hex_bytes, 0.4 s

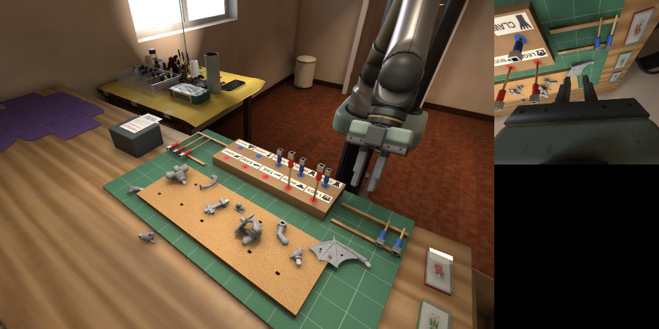R 242 357 400, -25 84 -47, 77 -12 -63, 22. Base. Camera 491, 0 61 79, 100 0 0

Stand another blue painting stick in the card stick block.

8629EB9DB8A5B807C8CBB800800800
